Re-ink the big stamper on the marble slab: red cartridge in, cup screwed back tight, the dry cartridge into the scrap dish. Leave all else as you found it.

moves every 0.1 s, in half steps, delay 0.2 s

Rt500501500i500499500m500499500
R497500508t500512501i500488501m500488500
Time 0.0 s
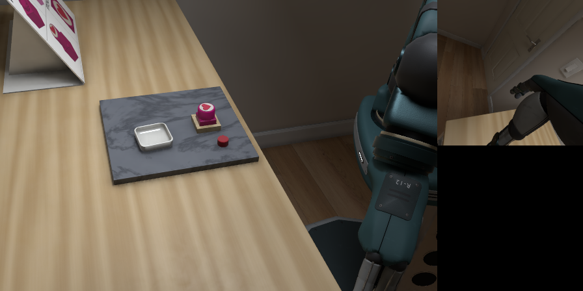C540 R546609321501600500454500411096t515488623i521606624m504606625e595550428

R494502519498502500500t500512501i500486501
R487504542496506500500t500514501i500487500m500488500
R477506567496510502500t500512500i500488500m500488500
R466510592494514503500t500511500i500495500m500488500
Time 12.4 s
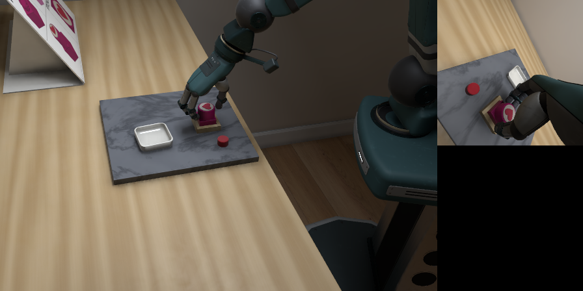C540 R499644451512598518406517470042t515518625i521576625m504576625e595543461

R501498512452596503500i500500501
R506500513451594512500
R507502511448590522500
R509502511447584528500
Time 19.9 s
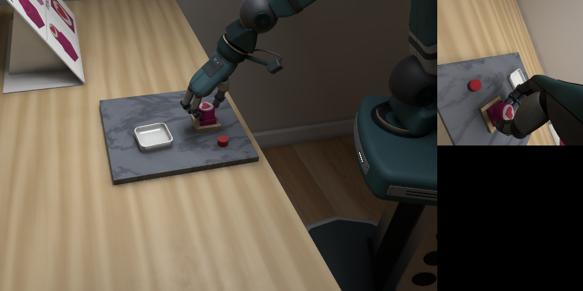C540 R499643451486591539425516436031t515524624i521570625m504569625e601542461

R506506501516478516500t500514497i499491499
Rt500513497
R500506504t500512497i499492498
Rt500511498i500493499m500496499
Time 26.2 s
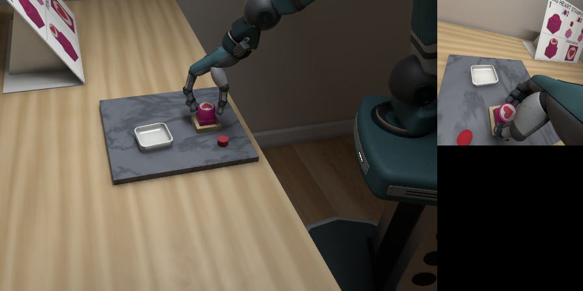C540 R499643452493591460416517552045t515517624i521577626m504577625e603542462

R505504506482522516500
hold
hold
R500500500
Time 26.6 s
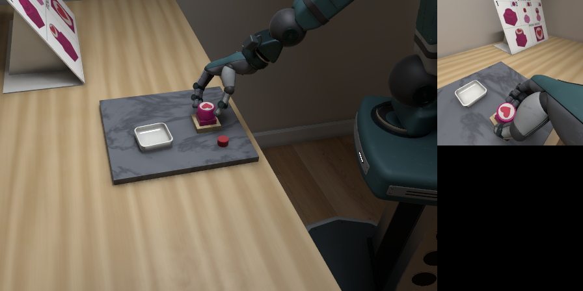C540 R499643453467578447430518570045t515517624i521577626m504577625e606542462

Rt500505500i500495500m500495500
hold
Rt500505500i500495500m500495500
R500500500502498500500t500504500i500495500m500496500
R498500500504496498500t500499500i500499500m500499500
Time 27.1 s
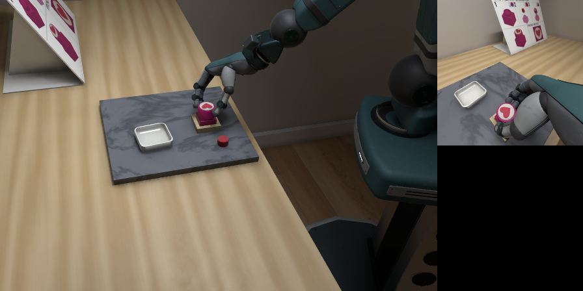C540 R499643453467578447430518570037t515521624i521573626m504573625e606542462

R496498498511486489500t500510498i500493498m501496498
R494496497524472479500t501520495i500487497m501493498
R491496493539448473500t502526493i499485496m500492497
R491496491549426470500t502523493
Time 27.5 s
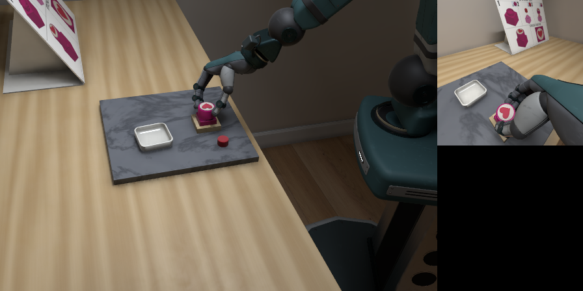C540 R499643453475583450426517565033t515522624i521570625m504571625e604542462

R491498491551414474500t502522494i499485496m500491497
R495500489550406482500t502520495m501492498
R499500488549404492500t501519495i499486496m501493498
R503502488546404501500t501517496i499488497m500495499
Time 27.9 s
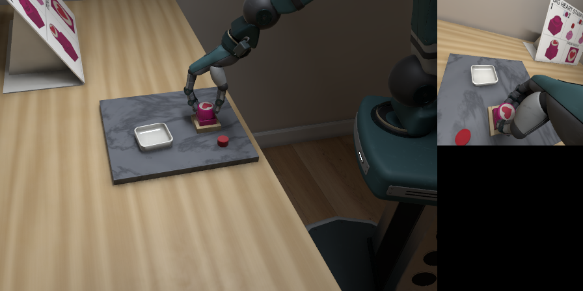C540 R498643452512597480404517524031t516524624i521570625m504569625e596543462

R507504489547404509500t501515497i499490498m500496499
R511506491548404517500t501513497
R513508494549408527500t500512497i500491498
R516510496548416535500t500511498i500492499m500497499
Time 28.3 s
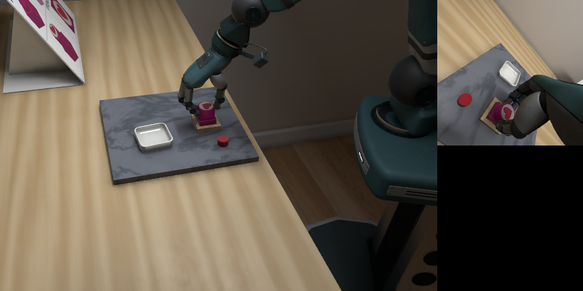C540 R498643452508597524409517461031t516523624i521570625m504569625e596543461

R514510498540436534500
R510508501529456529500
R506508501516478516500
Rt500510498m501498499
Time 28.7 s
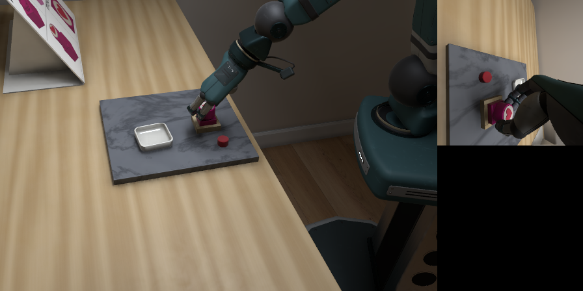C540 R499643451467582546438517424032t516523624i521571625m503569625e604542461

Ri499493499
R500504504500500500500t499509498
hold
Rt500507498i500495499m500498499
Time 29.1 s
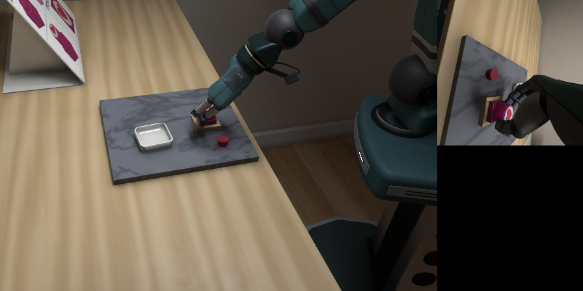C540 R499643451459578547442518421032t516522624i521570625m504570625e604542461

Rt500503500i500498500m500499500
R499504506498504498500t500499500i500501500m500501500
R497502506491516489500t500497500i500503500m500504500
R494500505479530476500t500495500i500505500m500506500
R491496505466554468500i500505500m500506500
R487496508456576463500i501505500m500503500
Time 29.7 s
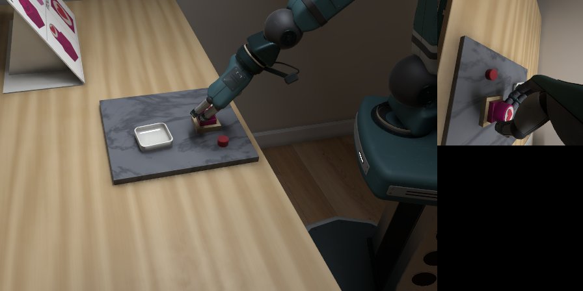C540 R499643451467583546437517424037t516520624i521573625m504572625e602542461

R487496508452588469500t500499500i501502500
R489496509453594477500
R495496511454596487500i500499500
R497498512453596495500
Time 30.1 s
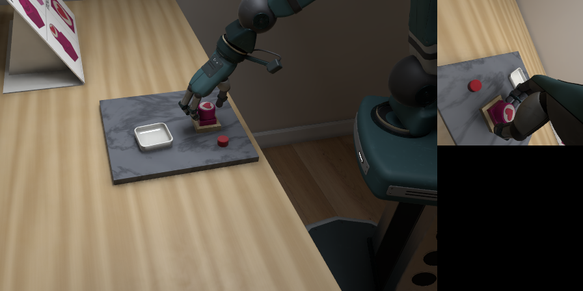C540 R499643451509597523409517463045t515517625i521578625m504577625e595543461

R501498512452596503500
R504500514451596512500
R507502511448590522500
R509502511447584530500
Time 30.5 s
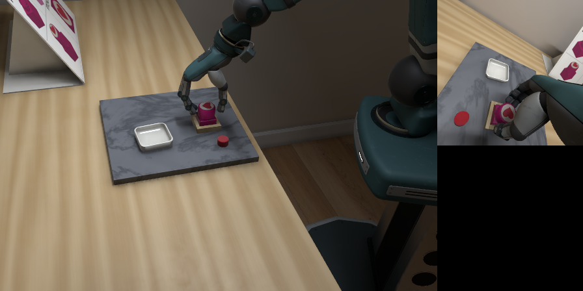C540 R498643452512597479405517526045t515517624i521577625m504577625e598543462

R511502509455564529500
R509504507467542526500
R504504504482522516500
hold
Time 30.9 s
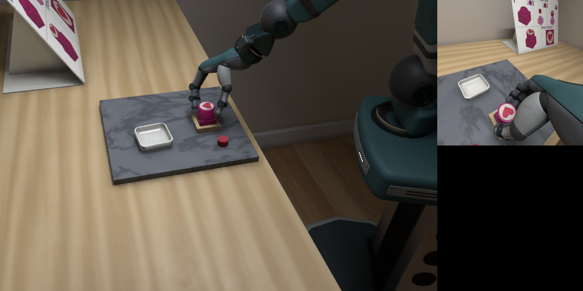C540 R499643452474582450427517566045t515517624i521577625m504577625e605542462

hold
hold
hold
Rt500505500i500495500m500495500
hold
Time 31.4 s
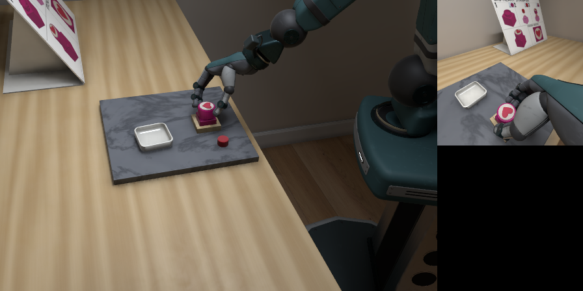C540 R499643453467578447430517569045t515517624i521577625m504577625e606542462

Rt500505500i500495500m500495500
R498500500504496498500t500505500i500496500m500499500
R496498498513486488500t500504499i500497499m500498499
R494496499524472479500t501515496i499491497m500494498
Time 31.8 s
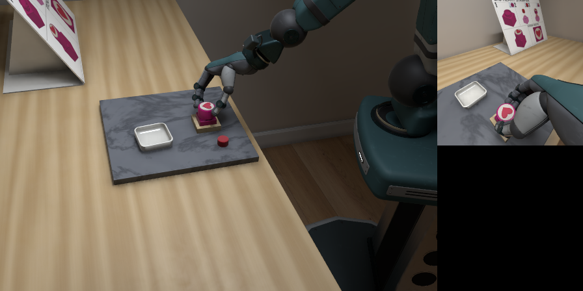C540 R499643453468579448430517569035t516521625i521571626m504572626e605542462

R491496495539448471500t502524493i499485496m500491497
R489496491549426468500t502524493i499485496
R491498489551412474500t501524493i500483496m501491497
R495500489551406484500t501523494
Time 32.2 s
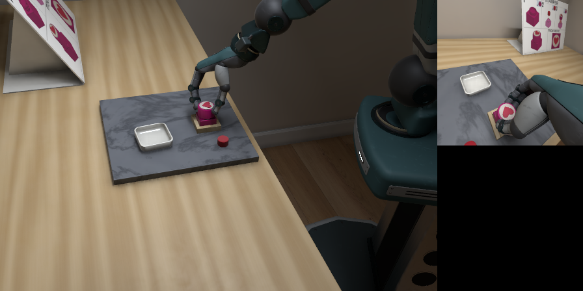C540 R498643452500594465412517545031t516524624i521570625m504571625e600542462

R499500490547404493500t501522494i499484496m501492498
R503502490546402501500t501520495i498487497m500494499
R507504489547402509500t500517495i498488497
R511506491546406517500t500515496i499490498m500496498
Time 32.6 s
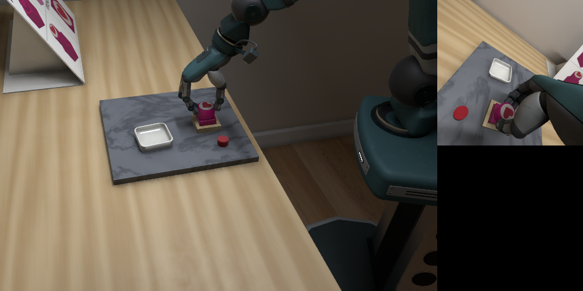C540 R498643452516598508403517484030t516524624i522570625m504569625e595543461

R513508494547410527500t500512497i500491498
R514510496548416535500t499511498i500492499m500497499
R514510498540434536500
R510510501529456529500t500514497i499490498
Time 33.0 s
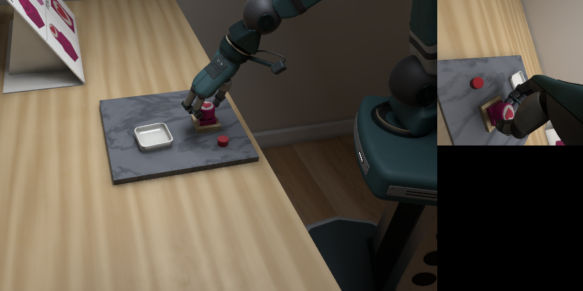C540 R499643451481589542429517432031t516524624i522570625m504570625e601542461

R506508503516478516500t500513497
hold
Rt499512497i500491498
R500504504500500500500
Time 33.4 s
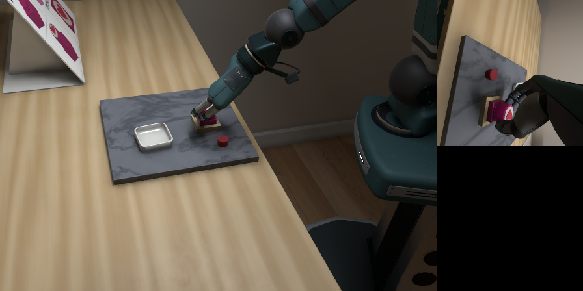C540 R499643451459578547442518421032t516523624i521570625m503570626e605542461

hold
Rt499509498i500494499m501498499
Rt500503500i500498500m500499500
R499504506498504498500t500499500i500501500m500501500
R497502506490514487500t500497500i500503500m500503500
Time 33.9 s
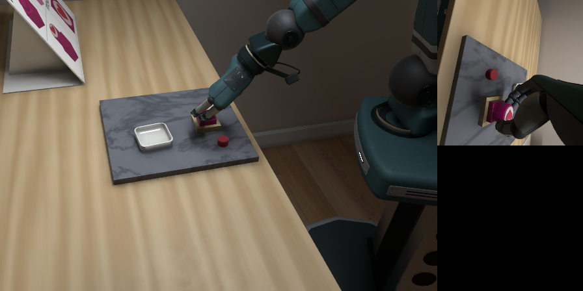C540 R499643451459578547442518421033t516522624i521570625m504570626e605542461

R493500505481530476500t500495500i500505500m500506500
R489498505466554468500i500506500m500507500
R487494506456576465500i500506501m500504500
R489494507452588469500i500501501
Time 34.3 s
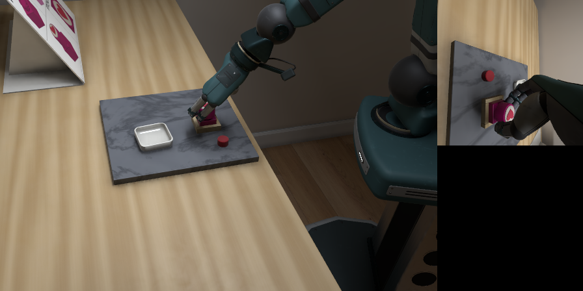C540 R499644452482589542428517433043t516518624i521576625m504576626e600542461

R491496509453592477500i500499500
R493496511454594487500
R495498513455596495500
R501500512454596503500
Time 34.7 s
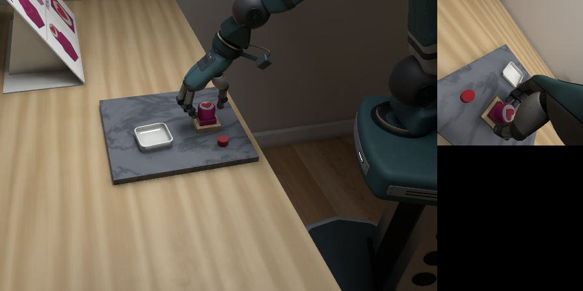C540 R498643452516598507403517485045t516517624i521577625m504577626e594543461

R504500514453594511500
R507500511450590520500
R509502511449584528500
R511504509455564529500
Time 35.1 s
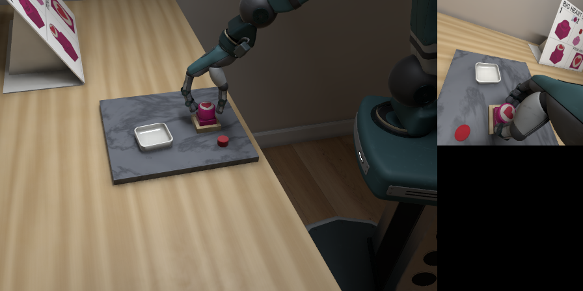C540 R498643452500594465412517545045t516517624i521577625m504577626e600542462

R509504507467542526500
R504502504481522514500
hold
hold
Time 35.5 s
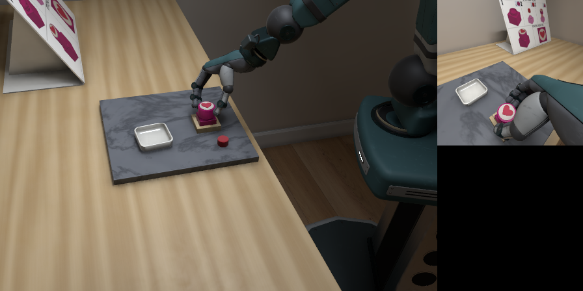C540 R499643453469580448429518569045t516517624i521577625m504577626e605542462

hold
hold
R500500502
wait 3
Rt500505500i500495500m500494500
hold
Rt499505500m500494500
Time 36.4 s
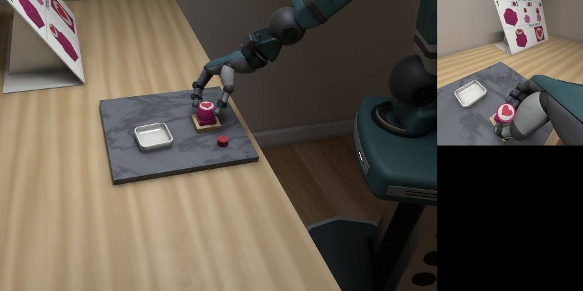C540 R499643453469580448430518569045t516517624i521577625m504577626e606542462

R498500500502496500500t499504500i500496500m500496500
R498498498511488491500t500505499m501497499
R496498496520474482500t501515497i500492499m501495498
R491498495535452476500t502523494i499487497m501492497
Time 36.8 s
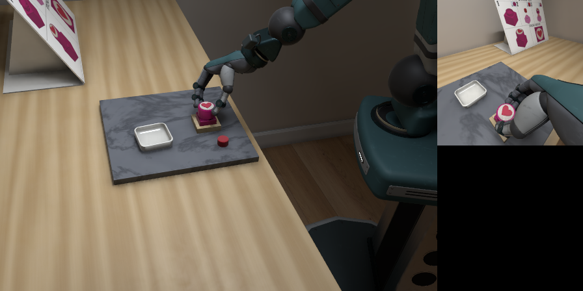C540 R499643453471581449428517568035t515521625i521571625m504571626e605542462

R489496493545432473500t501517496i499490498m500493498
R491498491549418474500t501515497m500492498
R495500489548412482500m500493498
R499500488545410491500
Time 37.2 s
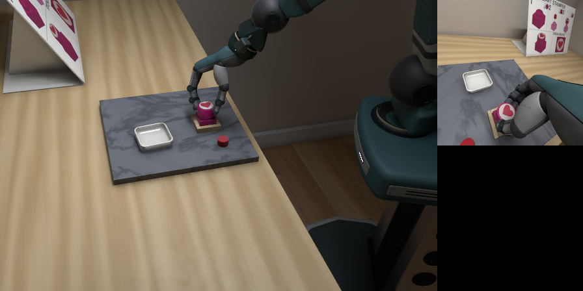C540 R498643453503595469410516540031t516524624i521570625m504570625e598542462

R501502490544408497500
R505504489543408505500t500513497i500492498m500496499
R509506491544410513500t499511498i500493499m500497499
R511506493545412521500t498509498i500494499
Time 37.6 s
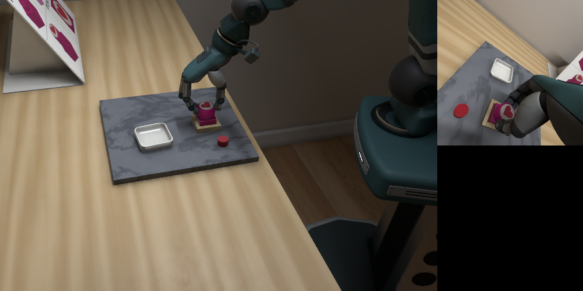C540 R498642452516598510403517481031t517523625i521570625m504569625e595543461

R511508495543418527500i500495499
R512508497535436526500t498508498m500498499
R510508499527458521500t499508498
R506506501514478513500t500509498i500493499
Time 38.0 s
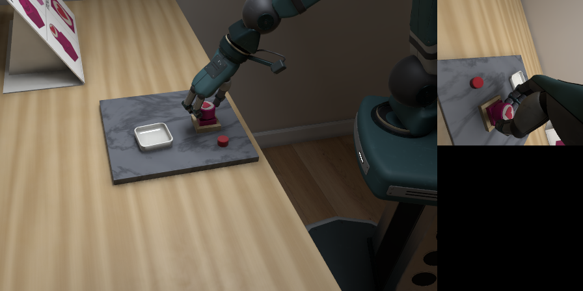C540 R499643451483590541427517433032t516523624i521571625m504569625e601542461

Rt500512498i500491499m501496499
Rt500514497i499490498m501495498
hold
Rt500510498i500493499m500497499
